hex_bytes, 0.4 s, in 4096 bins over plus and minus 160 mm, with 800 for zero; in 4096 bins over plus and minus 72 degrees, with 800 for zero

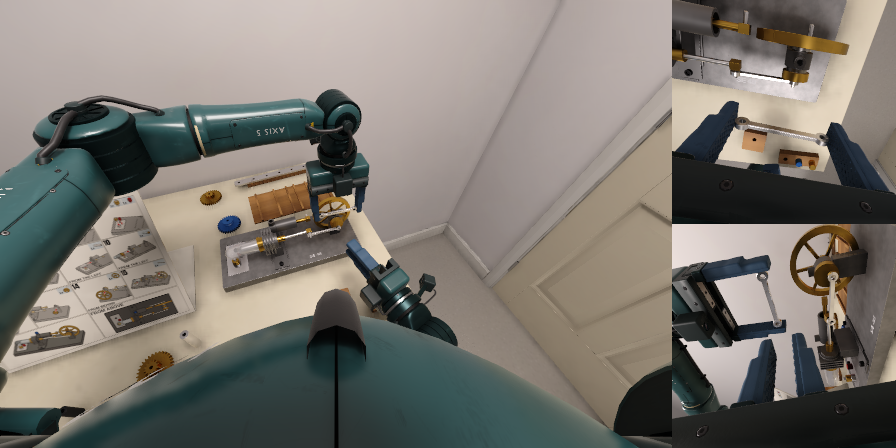R 35 426 290, -58 -7 81, -1 100 8, 17. L 3 406 379, 1 100 -4, 96 0 28, 84. Base. Head 0 50. Camera 560, 0 77 64, 100 0 0

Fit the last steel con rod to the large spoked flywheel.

8018027F7800800800D6EC668107DE7F67CC7CC543800800800800800
